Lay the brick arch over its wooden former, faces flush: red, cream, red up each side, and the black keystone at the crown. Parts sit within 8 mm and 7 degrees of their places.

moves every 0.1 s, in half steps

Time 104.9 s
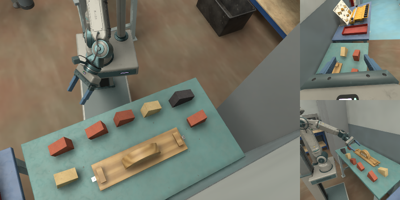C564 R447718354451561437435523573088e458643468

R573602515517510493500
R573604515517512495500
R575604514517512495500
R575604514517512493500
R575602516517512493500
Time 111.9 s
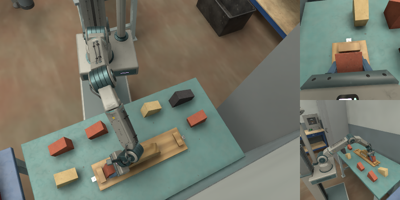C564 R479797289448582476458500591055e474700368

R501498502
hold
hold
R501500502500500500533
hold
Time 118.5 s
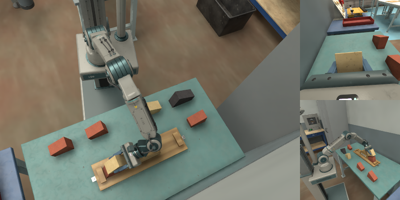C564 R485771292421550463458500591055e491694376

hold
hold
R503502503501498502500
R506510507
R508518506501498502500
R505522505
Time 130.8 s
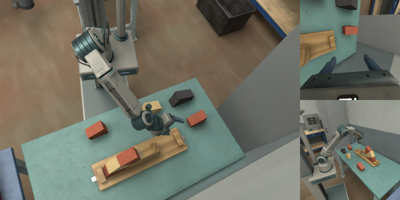C564 R560749334574566511560428535088e461671385

R551526533541534511500
R549526534541534513500
R547528535541534513500
R545530533539532514500
R544530531540532516500
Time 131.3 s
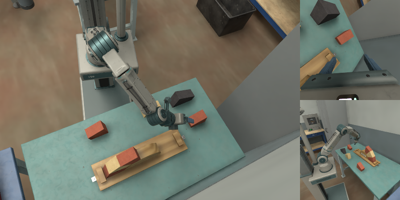C564 R573757343570570514572432486088e475672387

R544530531540532518500
R544532531540532516500
R542532532540532516500
R542532530538532518500
R545534533536532519500
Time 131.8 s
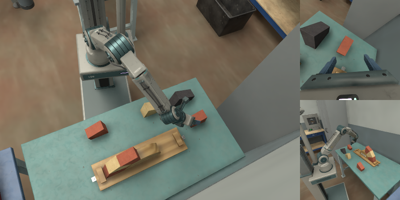C564 R585765352563574522570457442088e490676389

R549536534536534519500
R549540534536534519500
R551542535534534517500
R551546535530534517500
R549544534525530514500
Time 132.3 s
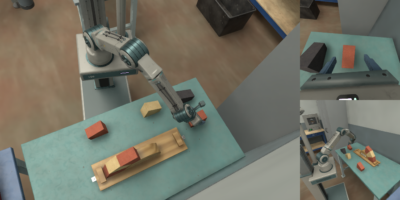C564 R600777361559576527551491414088e506684391

R539538528517524510500
R528530519510516507500
R516516512505508505500
R508506506
R502500501
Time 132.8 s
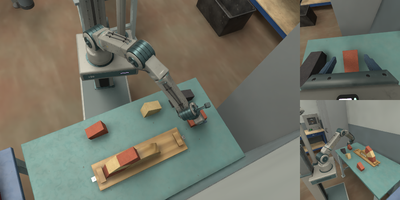C564 R605782365558577526542500409088e513689393

hold
hold
R505514503499500498500
R512530505
R516546506
R519554509
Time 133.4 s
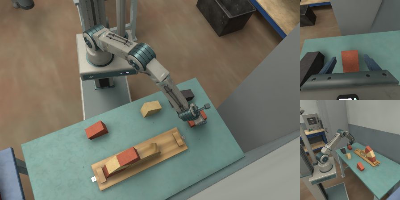C564 R608788366558577526542499409088e515693392

R519554509
R517548508499500498500
R510538507
R507526504500500500460
R504514501500500500460
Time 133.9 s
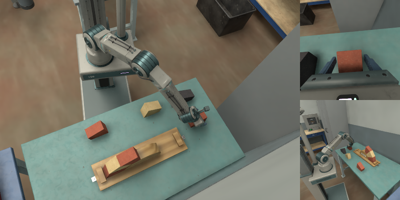C564 R612800368559577526542499409083e519702390

R502506499500500500460
hold
hold
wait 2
R498484501
R495462497
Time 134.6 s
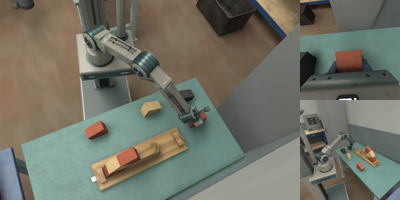C564 R612801368559577527542499409055e519702390

R478428479
R451406460
R427412439
R412432429
R403452421
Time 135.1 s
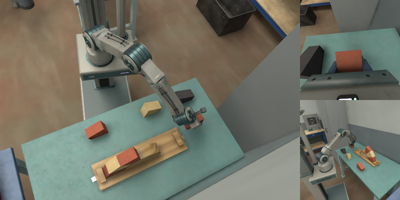C564 R597782357559577526542499409055e507689389

R400464418
R398478417
R400492416
R409510426
R425524440
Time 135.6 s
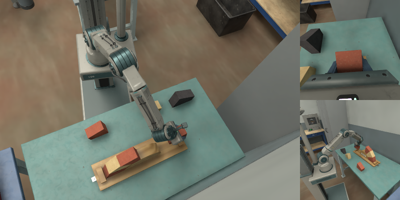C564 R571779335559577526542499409055e493688381

R452532464
R479530483
R493522498
R498510499
hold
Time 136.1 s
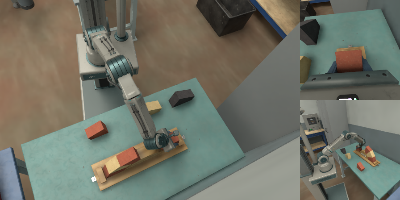C564 R564786330559577527542499409055e491693376

hold
hold
R496504499
R495516497500498500500
R496526499
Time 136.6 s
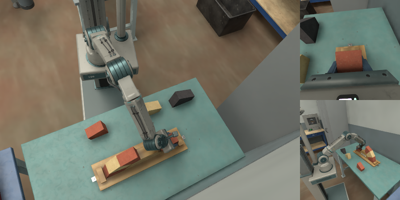C564 R564789329558577527543499410055e491695375

R498528501
R501528502
R500522500
R499514502
R498504501
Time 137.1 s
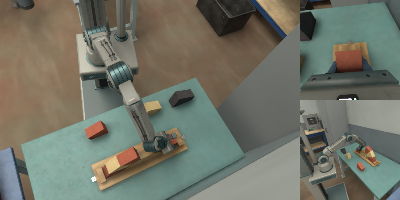C564 R564796330558577527543499410055e491700373

hold
hold
R500500500500500500533
hold
R500498500
R498494501
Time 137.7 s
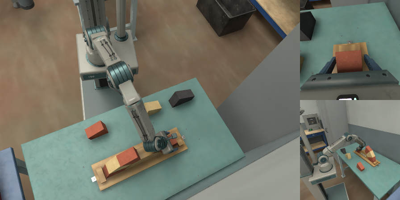C564 R564796329558577527543499410088e492700373

R498482501
R499466502
R497432505
R493404510
R477396527501500496500
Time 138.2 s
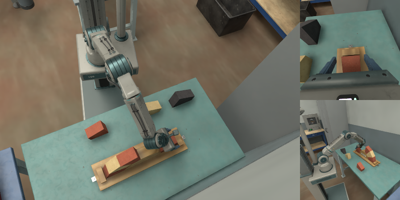C564 R564782331558577527543499410088e490690378

R461408546504500493500
R447440565506500492500
R439474579506500490500
R434500585505500488500
R429514586505498488500
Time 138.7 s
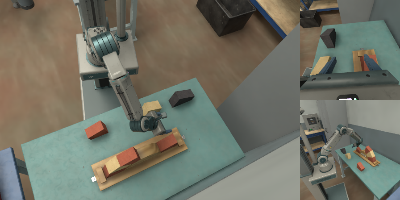C564 R549769349565570529542498409088e475671388

R429526588507498490500
R433534587507500490500
R437540580506500490500
R443542570504498493500
R457536554503498495500
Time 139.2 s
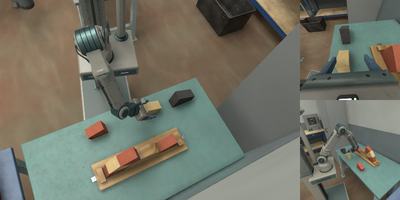C564 R532778371571563532543498410088e462667389

R472526535503500497500
R485516519
hold
R499502502
hold
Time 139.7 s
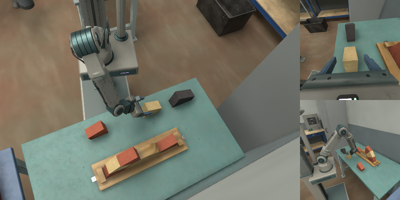C564 R528782376572561533543499410088e459669387

hold
hold
R507514504
R515532508
R522548511
R524556512
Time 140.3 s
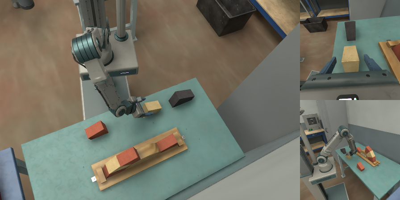C564 R531788377572561533543499410088e461673383

R524556512
R522552511
R517538510
R512526507500500500460
R505514503500500500460
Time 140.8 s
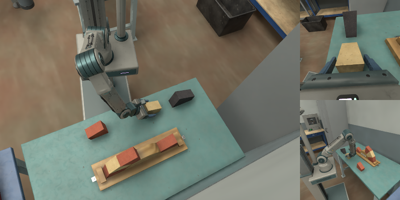C564 R536801380572561533543499410080e463684375

R502506501500500500463
hold
hold
hold
hold
R500486500498498501500
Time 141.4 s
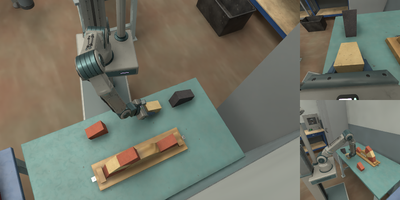C564 R536801380572561533543499410055e463685374

R501468498494496502500
R503452489477484500500
R504444478459470501500
R508450469446462501500
R510462468442460502500
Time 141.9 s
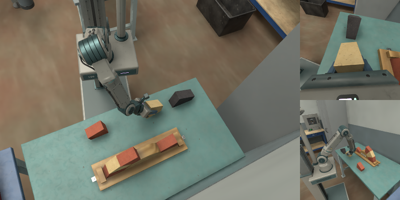C564 R538791376564571528560476423055e467672385

R509472466442458502500
R509474466442458502500
R509476466441458504500
R508476469442456508500
R507478467444456509500
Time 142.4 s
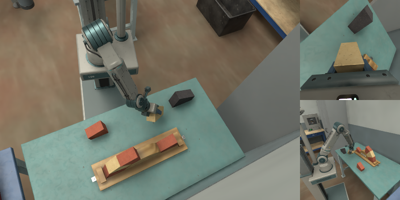C564 R540785367552585508583451475055e471663395

R509478466445456511500
R509478464449454517500
R507476467452454522500
R508476469455452525500
R507474467460452528500
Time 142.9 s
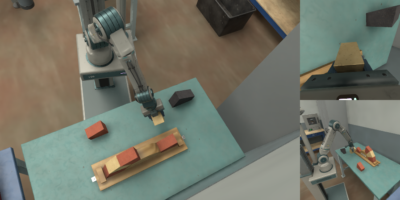C564 R543780357538591486588469535055e482658406

R507476467467452532500
R507476467474450534500
R506476469480448539500
R504474470487448541500
R504474470493448543500
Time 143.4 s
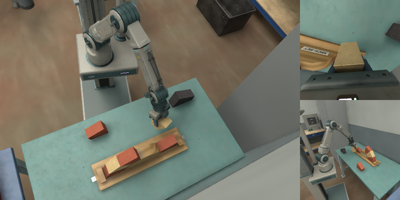C564 R545774349515597478563508577055e496660414

R502476470498448544500
R502476470504446543500e539530485
R505476472507446542500e538534479
R506480471509446541500
R506482469511446540500
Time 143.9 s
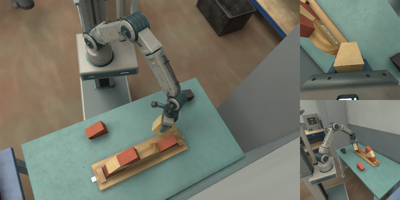C564 R547769341485597482510520597055e506668409

R507486465513448538500
R508492460514448536500
R510502454513452532500
R513512449509460526500
R512524453507474517500
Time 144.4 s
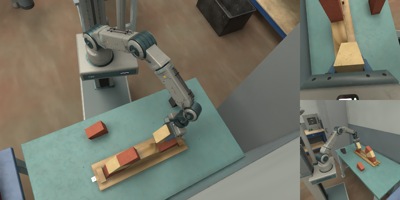C564 R549769329462591481462503592055e515684399

R510528462502488508500
R506518476
R503504489
R501496498500500500500
hold
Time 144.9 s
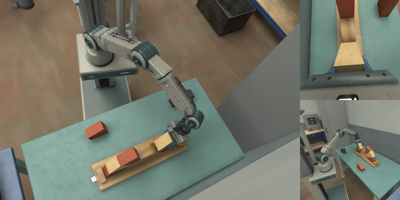C564 R551774323460590480457500590055e517693395

hold
R499494502498500501500
hold
hold
R498502499
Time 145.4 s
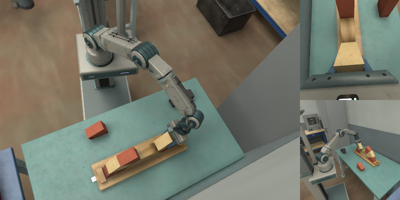C564 R551774323460589480457501590055e517692395

R496508499
R496514499
R496514499
R496514499
R498510499
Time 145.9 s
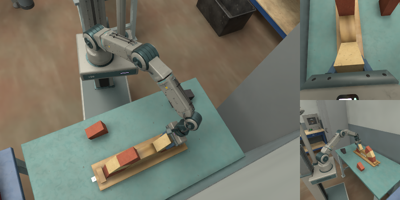C564 R550779323460589480457501590055e518694394

R498504501
R499500502
hold
hold
R500496500
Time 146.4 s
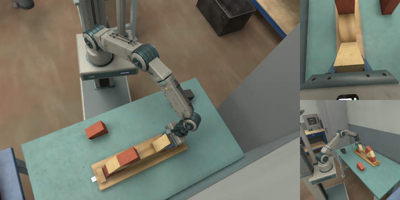C564 R549780323460589480457501590055e518695394

hold
R500500500500502500533
hold
R499500502500500500500
R498498501
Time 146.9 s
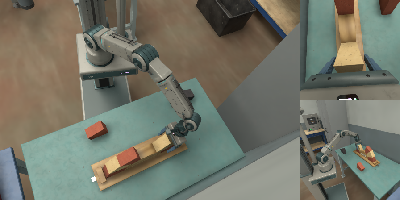C564 R549780323459589480457501590088e518695394

R500494500
R500482500
R498468501
R492438502
R481416505499500502500
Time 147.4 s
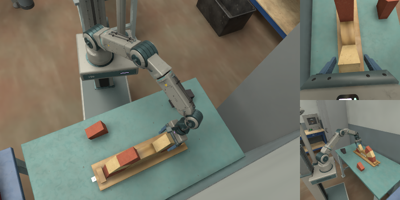C564 R548770323459589480457501590088e516691395

R456422512496500507500
R431446519495500512500
R411480525494500514500
R402506528492500517500
R400524528493502519500
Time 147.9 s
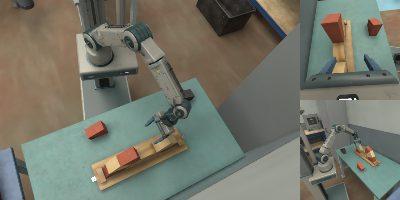C564 R527763329449582475457501590088e509675404

R398530529493502519500
R396530529492500517500
R394530530492500517500
R392532530493500519500
R394532530493500519500e505492517
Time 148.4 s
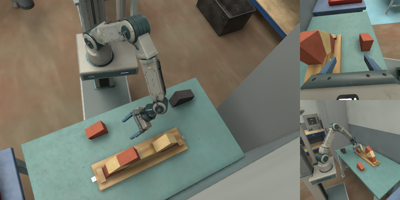C564 R498772337436570469457501590088e505668409

R395530532494502514500
R395530532495502512500
R400532530496500507500
R411530529
R430522524
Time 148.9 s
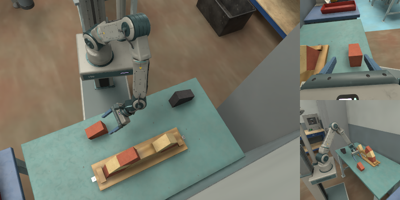C564 R472780345431565467457501590088e506667410

R449516517
R471510508
R488504503
R498500501
hold
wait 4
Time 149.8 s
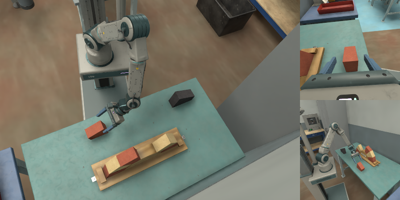C564 R466782347431565467457501591088e505668410

R499500498
hold
hold
hold
R495516497
R488534495
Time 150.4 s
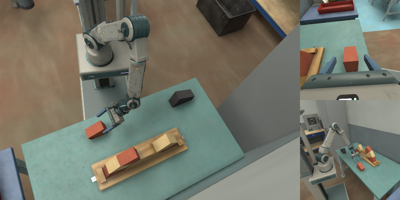C564 R466783347431565467457501590088e506669409

R481550491501500502500
R476558490
R476558490
R476550490
R483538492
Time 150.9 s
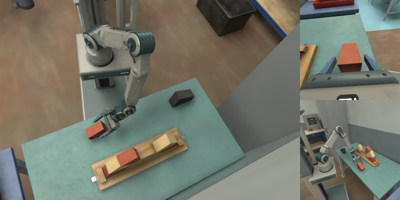C564 R460798344430564467458500591088e512681400

R488526495502500499460
R495514497502500499460
R498506499500500500466
hold
hold
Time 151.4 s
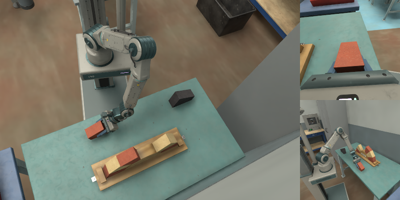C564 R458801343431564468458500591055e513685398

hold
hold
R500488500500500500500
R504470499498502499500
R517448495481516493500
R535434492465528485500
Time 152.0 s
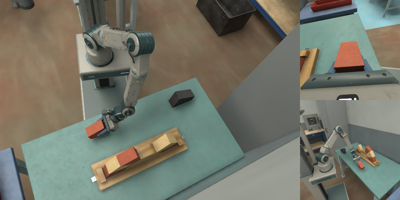C564 R461794342431565467465510593055e511680400

R547440489457534481500
R546454487452536478500e516482541
R544464486450534477500
R546468487450532477500
R542470488452532476500
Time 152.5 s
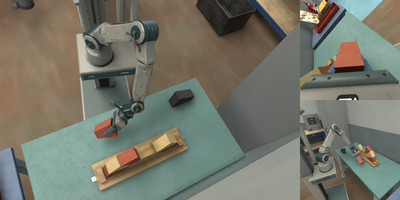C564 R474784339434563460503555583055e515674411

R540472487453532474500
R540472487453532474500
R540472489451532474500
R541472491451532472500
R544470488453532472500
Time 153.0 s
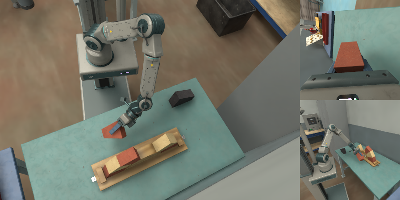C564 R485777335437561452542579545055e521675421

R544468488454534469500
R546470487454536469500
R549468488456536469500
R553466487456538469500
R557462488458542468500
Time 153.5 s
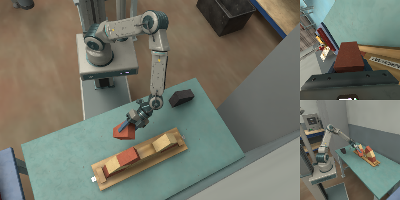C564 R498769332437559450572569491055e526677428

R561460487460546470500
R563460487463548471500
R563462487463550473500
R564462484464550475500
R564464482465548479500
